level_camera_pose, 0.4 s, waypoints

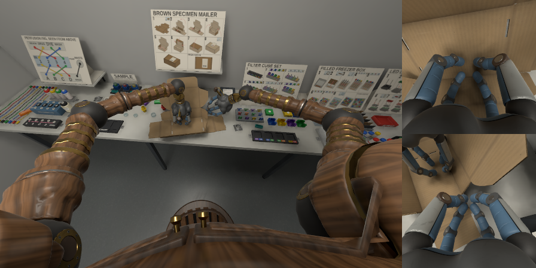R 61 687 682, -68 69 24, 69 50 52, 13, tips 0 -16 178, 17 0 179, 0 17 178, -17 0 179. L -127 742 621, 1 100 -2, -71 -1 -71, 36, tips 0 28 178, 28 0 179, 0 -28 179, -27 0 179. Base. Head -8 56. Camera 763, 0 83 56, 100 0 0
R515672420432569524569550552013t500500500i500500500m500500500r500500500 L468685405501600498429499429036t500500500i500500500m500500500r500500500 B500500500 E500500

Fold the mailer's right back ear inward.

R503671415437575520572547551016t500498501 L468689405500600495429497429045m502492504r487498504
